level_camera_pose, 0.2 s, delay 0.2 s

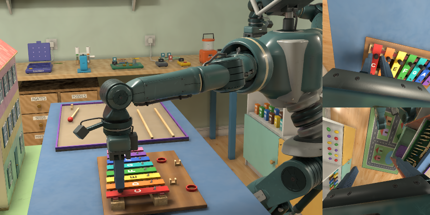R 408 277 1893, 0 100 0, -74 0 -67, 110. L -106 430 930, -1 100 1, -18 -1 98, 23. Base. Camera 505, 0 26 96, 100 2 0
R602569723500600500426500433110 L473607483499600501482499598023 B500500500

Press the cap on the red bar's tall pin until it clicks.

L474605483499600501482499598023
